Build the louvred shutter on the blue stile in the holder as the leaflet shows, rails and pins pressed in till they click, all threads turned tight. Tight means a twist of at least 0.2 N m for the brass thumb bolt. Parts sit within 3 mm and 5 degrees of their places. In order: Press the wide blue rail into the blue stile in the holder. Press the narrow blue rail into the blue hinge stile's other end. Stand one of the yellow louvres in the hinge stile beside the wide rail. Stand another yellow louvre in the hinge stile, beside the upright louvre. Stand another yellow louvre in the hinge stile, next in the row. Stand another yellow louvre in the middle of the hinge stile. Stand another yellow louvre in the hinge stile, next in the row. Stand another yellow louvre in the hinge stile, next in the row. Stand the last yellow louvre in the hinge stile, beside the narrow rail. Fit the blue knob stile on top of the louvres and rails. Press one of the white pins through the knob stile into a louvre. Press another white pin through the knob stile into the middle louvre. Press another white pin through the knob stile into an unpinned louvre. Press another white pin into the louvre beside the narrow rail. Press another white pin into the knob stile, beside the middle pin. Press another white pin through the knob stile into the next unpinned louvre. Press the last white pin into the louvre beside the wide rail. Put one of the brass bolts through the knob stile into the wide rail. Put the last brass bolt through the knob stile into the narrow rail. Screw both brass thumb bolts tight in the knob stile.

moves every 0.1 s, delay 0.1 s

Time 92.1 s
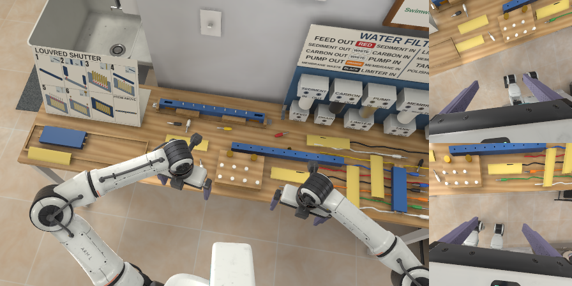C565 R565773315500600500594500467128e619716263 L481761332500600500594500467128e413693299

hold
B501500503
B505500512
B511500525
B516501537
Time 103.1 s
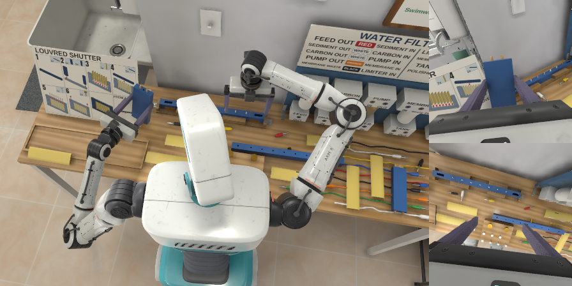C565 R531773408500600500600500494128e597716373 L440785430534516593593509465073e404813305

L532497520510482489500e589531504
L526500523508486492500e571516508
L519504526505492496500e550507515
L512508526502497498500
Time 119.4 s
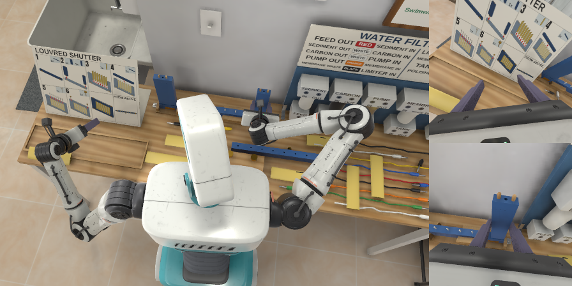C565 R549799432513560579599500484049e604721370 L379801406510571570587459529096e393808312

R500501501500500500500
R500500500498500500500
hold
hold
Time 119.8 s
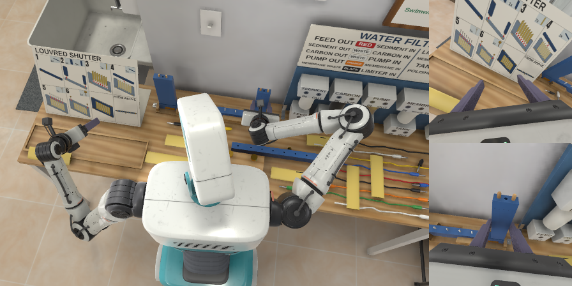C565 R549799432513560579599500483049e604721370 L379802406510571570587459529096e393809312

hold
hold
R500501499498499500523
hold
hold
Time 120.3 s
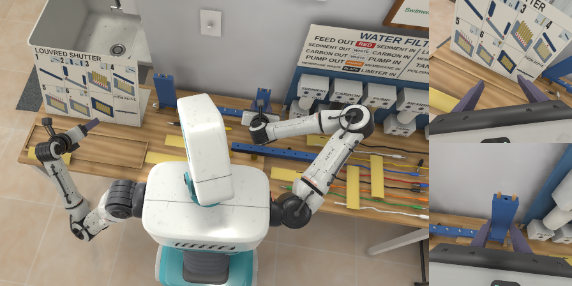C565 R549799432513561578599500484049e605721370 L379801406510571570587459529096e393808312

hold
hold
hold
hold
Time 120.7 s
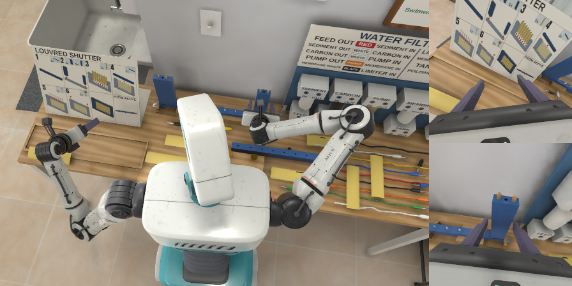C565 R549800432513561578599500484072e605721369 L379801406510571570587459529096e393808312

hold
hold
hold
hold
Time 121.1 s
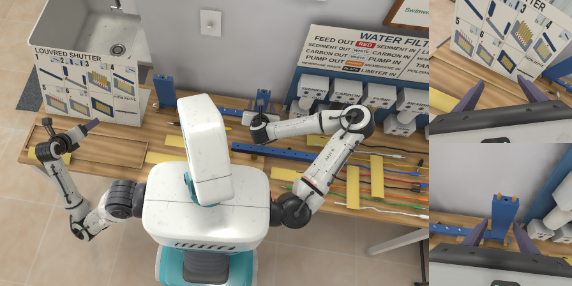C565 R549800432513561578599500484072e605721369 L379801406510571570587459529096e393808312

R498493491
R498487482
R502490482500498501500
R508497487499496501500
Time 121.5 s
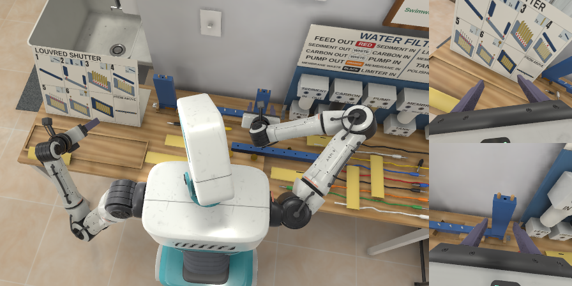C565 R549796426511561578599500485072e607719367 L379802406510571570587459529096e393808312

R516507492499493502500e534517472
R523513494499490502500e547534457
R531517492498489502500e551539440
R536517489498488502500
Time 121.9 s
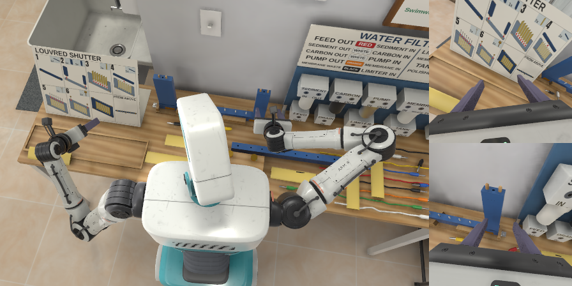C565 R558801423499564577600503499072e625730349 L379802406510571570587459529096e393808312

R539514484497489502500e535535416
R540510478496491502500e523540411
R540507472496493501500e510541413
R540504467496496500500e498534418
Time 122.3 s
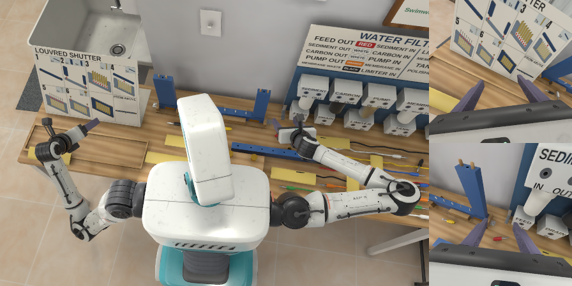C565 R578806412486568572599506513072e636747312 L379801406510571570587459529096e393808312

R539504463495498499500
R539505461495500499500
R537504460495502499500
R536505459495503498500e474509446
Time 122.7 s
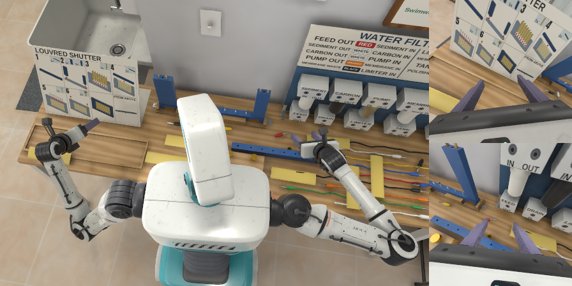C565 R593807397487572568599506513072e629755282 L379801406510571570587459529096e393808312

R533506460495504498500e473505453
R530507463495504499500
R525506468496504499500e480482470
R517504478497503499500e490466482
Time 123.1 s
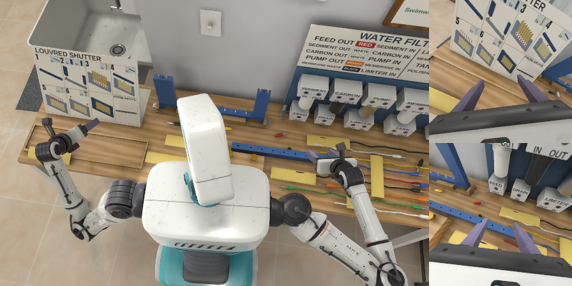C565 R606809382492576564600505507072e619754264 L379801406510571570587459529096e393808312

R510503487498502499500e498458495 Le500499499
R508503491499502499500e500455502
R507503491e498455503
R508502490499501500500e497453508
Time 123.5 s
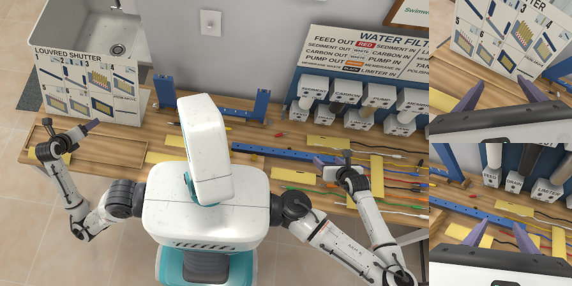C565 R610810377494577563600504504072e618734263 L379802406510571570587459529096e393808312

R508502490499502500500e497450515
R507502490499502500500e496444522
R507502490499501499500e494441533
R510503490499502499500e493441543
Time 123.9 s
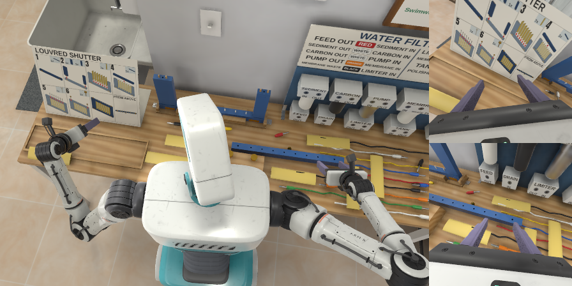C565 R613811372496578562600504502072e616711272 L379802406510571570587459529096e393808312

R509503489e491446552
R508503488499501500500e492461544
R507503488498501500500e494480525
R509503488499502500500e496491510
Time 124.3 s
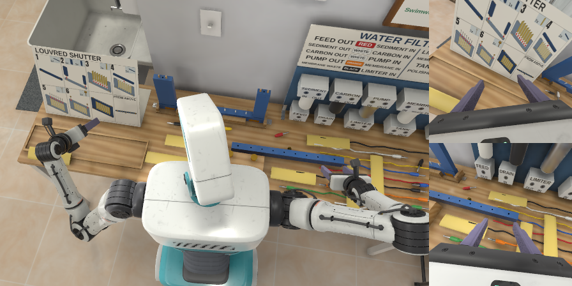C565 R617812368498579561600503499072e612694289 L379801406510571570587459529096e393808312

R509504487499502500500e497496503
R509503487499502499500e497497501
R513504483498502499500e497497499
R522509471497504499500e497498497
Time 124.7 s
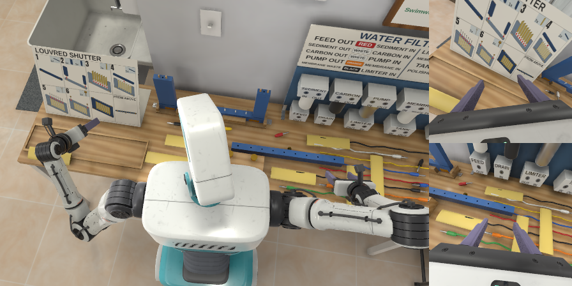C565 R623814360501581559600502496072e611692290 L379801406510571570587459529096e393808312

R528512462496506499500e498499500
R528512461496507499500e500499503
R525511467497506499500
R520509474498504499500
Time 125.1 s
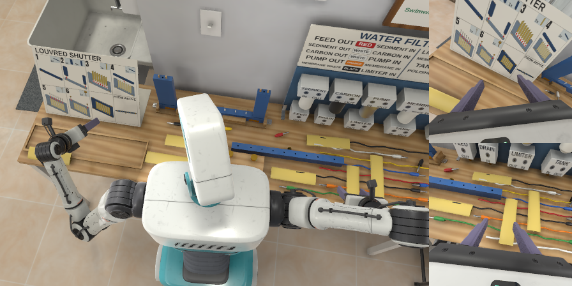C565 R633819346507583555599501487072e611692291 L379801406510571570587459529096e393808312

R513506482498503500500
R506503491
hold
hold
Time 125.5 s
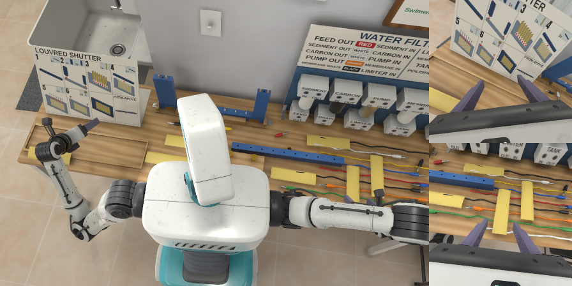C565 R637821341508584554599501485072e612693292 L379801406510571570587459529096e393808312

hold
hold
R500507500500500499497
R501515500500500499497
R501519500
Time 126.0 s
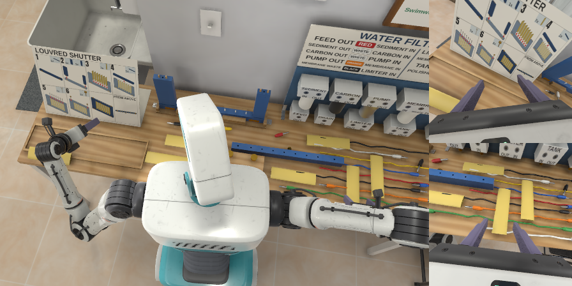C565 R637824341509584554599500485072e614696288 L379802406510571570587459529096e393808312

R501519500
R501516499
R500511499e504513489
R500506499e501508491
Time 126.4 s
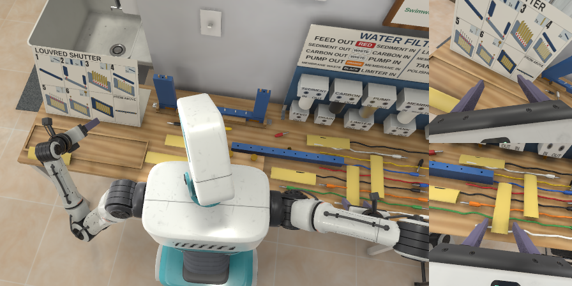C565 R637830341509584554599500485069e617703284 L379801406510571570587459529096e393808312

R500502500
hold
hold
R500500500500501500469
hold
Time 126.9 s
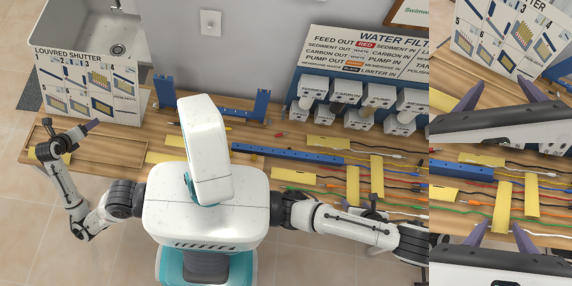C565 R637831341509584554599500484069e617704282 L379801406510571570587459529096e393808312

Re500500499
Re500500500
Re500500499
Re500500499
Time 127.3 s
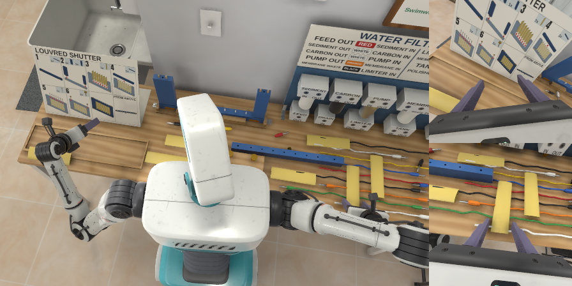C565 R637831341509584554599500484049e617704282 L379801406510571570587459529096e393808312

Re500500500
Re500500500
Re500500500
Re500500500
Re500500500
Re500500500
Re500500500
Re500500500
Re500500500
Re500500500
Re500500500
R500493500
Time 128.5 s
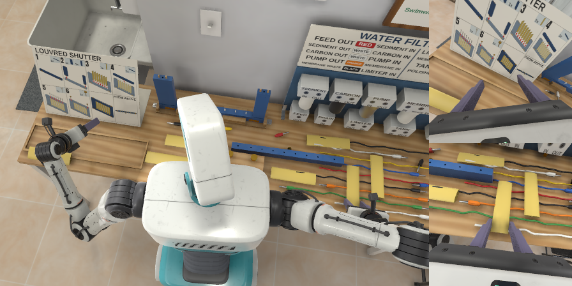C565 R637831341509584554599500484049e617704282 L379801406510571570587459529096e393808312

R500480501
R498473506499503501500
R496476514497507501500
R494484520496509500500
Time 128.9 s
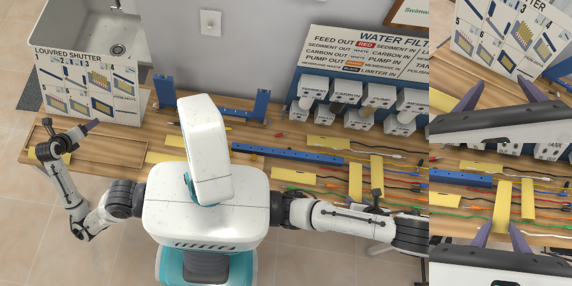C565 R637822344511585551598500479049e612695287 L379802406510571570587459529096e393808312

R492491521496510500500e493523455
R491493520496511501500e500540450
R493493521496512500500e508539470
R489492526494515501500e520534497
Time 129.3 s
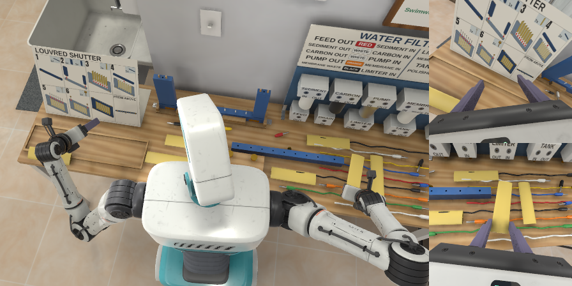C565 R632818355520589541592498460049e612708270 L379801406510571570587459529096e393808312

R483489535493521501500e535534522
R477485540493525501500e545540544
R473484539494527500500
R469484534496527501500
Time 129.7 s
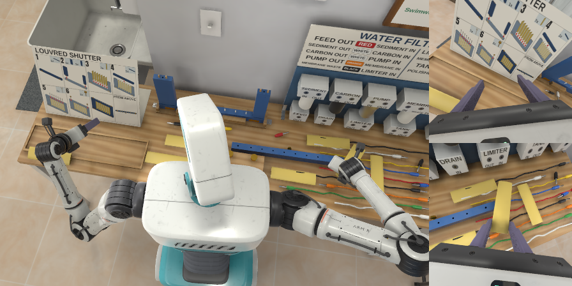C565 R623812369530592524574494433049e629725287 L379801406510571570587459529096e393808312

R467484531498525502500
R465483528499524503500
R461483526499524503500
R460485523499522503500e492546576
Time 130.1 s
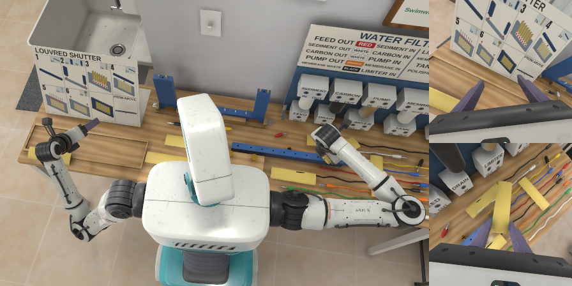C565 R607804382532594511545495411049e636750319 L379801406510571570587459529096e393808312

R463487518500518503500e488515560
R467488515501515503500e489492545
R466488514502514504500e489484538
R459486516503515506500e485485539
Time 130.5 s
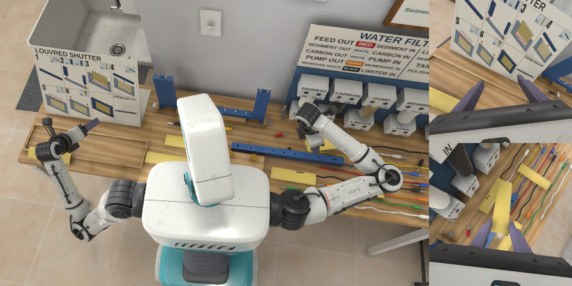C565 R589797390529596504519498402049e630751342 L379802406510571570587459529096e393809312

R452484517504517508500e482484539
R448485516504516509500e480479536 Le501498499
R446485515505515510500e480474530
R446485515505513511500e481470524
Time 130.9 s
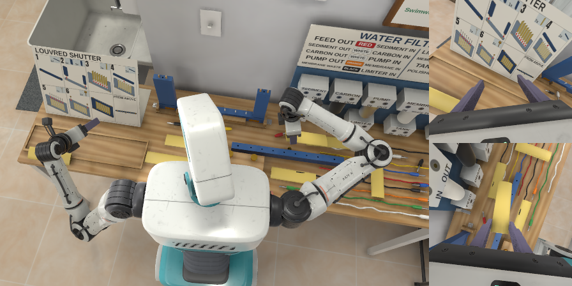C565 R569791396519598504498504400049e621742358 L379802406510571570587459529096e393808312

R445486514505512512500e482470519
R444487514505511514500e482478517
R444488514505509515500e482490517
R443489515506507516500e484498516
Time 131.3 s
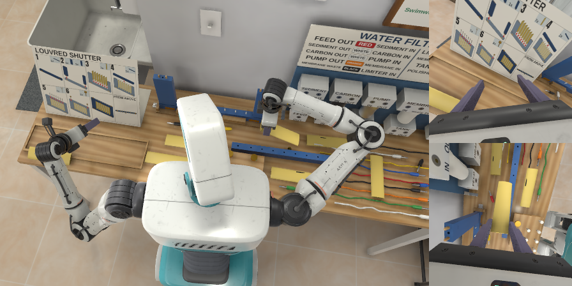C565 R542785402499600510479509403049e612732366 L379802406510571570587459529096e393808312

R443489515506506517500e484501515
R442489515505504518500e485503514
R442490516505503519500e486506513
R442491517505501520500e487510512
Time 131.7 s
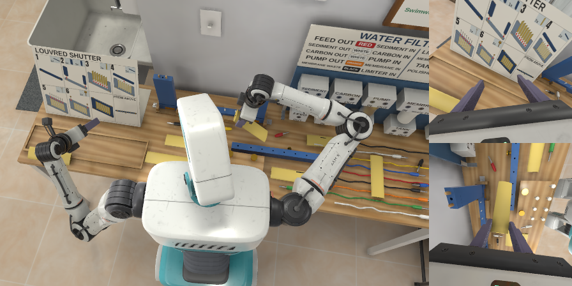C565 R520781407477596516471509405049e605733373 L379801406510571570587459529096e393808312

R442492517504499521500e488513511
R442492519504498522500e488518511
R442492520504497523500
R443494521504495523500
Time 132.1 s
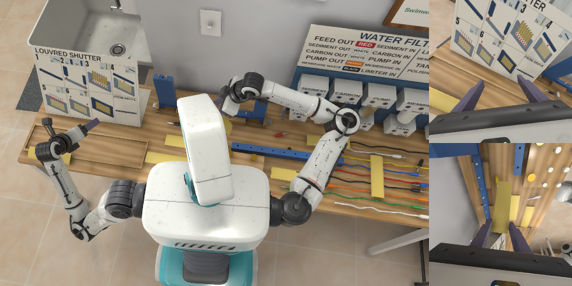C565 R495778414449584519471504404049e598740378 L379801406510571570587459529096e393808312

R445494522504493523500
R449495523504492523500
R457497525504492521500
R470500530503494516500
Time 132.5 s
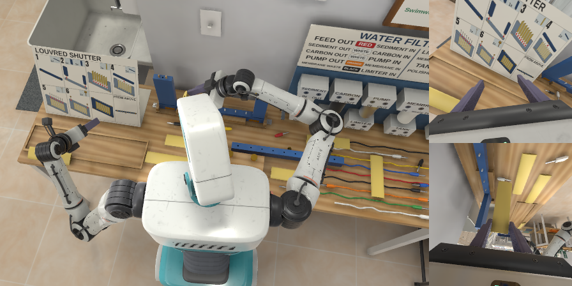C565 R472776424423562514482499402049e590753383 L379801406510571570587459529096e393808312

R483502534502496510500
R495505538502498505500
R503506537501499502500
R506505531
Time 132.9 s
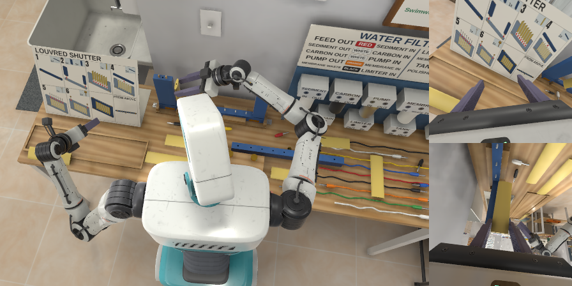C565 R468777439417554511486499401049e581759385 L379801406510571570587459529096e393808312

R504504521
R502502510
hold
hold
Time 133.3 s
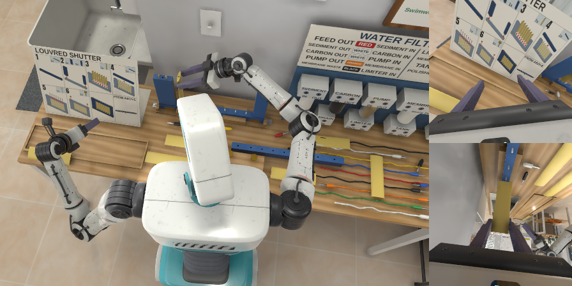C565 R469778444417554511486499401049e578759386 L379801406510571570587459529096e393808312

hold
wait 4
R500501499
R501502499
R501504499
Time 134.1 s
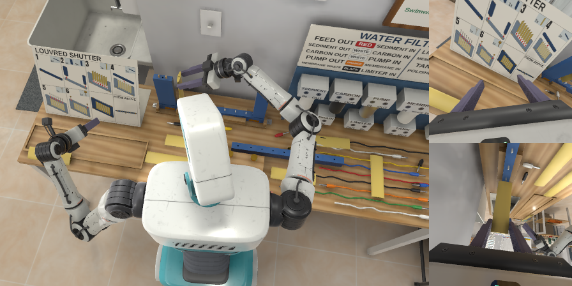C565 R469779444417555511486499401049e578759386 L379801406510571570587459529096e393808312

R500505500
R500506500
R500506500
R500505500
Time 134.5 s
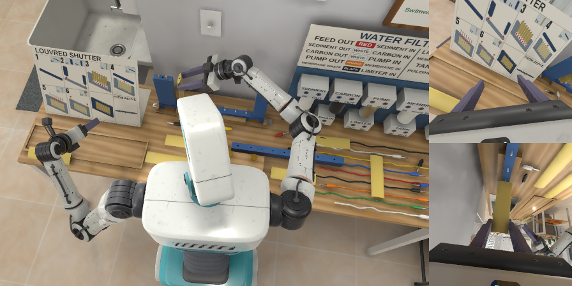C565 R470781444417554511486499401049e579761386 L379801406510571570587459529096e393808312

R500505500
R500505500
R500504500
R500502500
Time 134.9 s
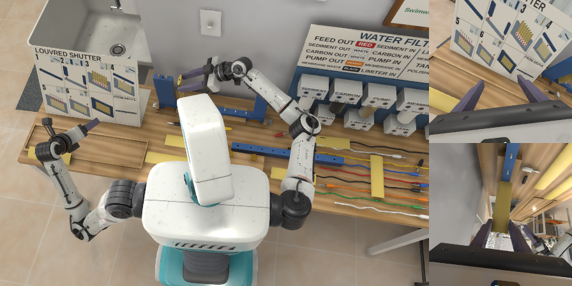C565 R469783444417554511486499401049e579762385 L379801406510571570587459529096e393808312

hold
hold
R500500500500500500521
hold
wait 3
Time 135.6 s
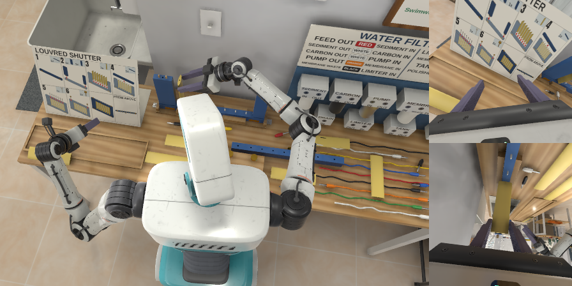C565 R469783444417554511486499401061e579762385 L379801406510571570587459529096e393808312

hold
hold
hold
R511490498500501500540
R521481495499501500540
